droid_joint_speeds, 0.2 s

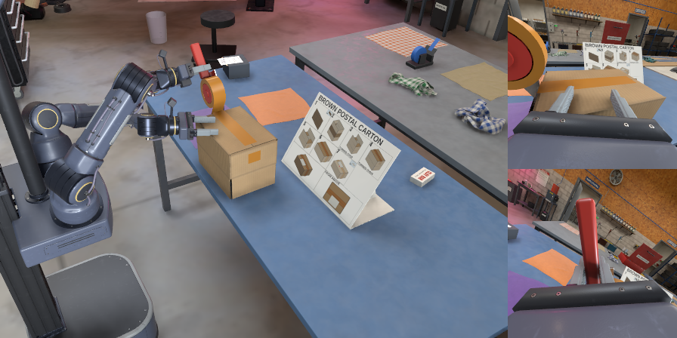R joints -25 51 22 88 41 -67 -98, 645 81 318, 100 1 0, 1 -80 61, 22. L joints 13 103 86 107 0 -79 -112, 565 -123 205, 93 -34 -12, -34 -94 0, 70. Torso joints 469. Base. Camera -30 -1380 1083, 41 68 -61, 86 -51 1

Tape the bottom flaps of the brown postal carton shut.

[0.03, -0.05, 0.01, 0.04, 0.00, 0.02, 0.05, 1.00, 0.00, 0.00, 0.00, 0.00, 0.00, 0.00, 0.00, 0.36, 0.000, 0.000, 0.000, 0.00]
